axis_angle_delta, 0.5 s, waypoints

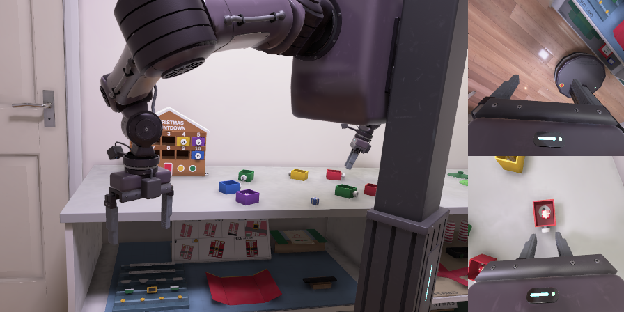R 326 -650 64, 27 18 -95, 54 -84 0, 38. L 270 387 72, 0 0 -100, 0 -100 0, 110. Base. Camera -323 771 372, 66 -72 -20, -73 -68 6

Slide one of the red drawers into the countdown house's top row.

right position: 0.7 0.6 -3.0
left position: 0.0 0.0 0.0
base: 0.0 0.0 0.0
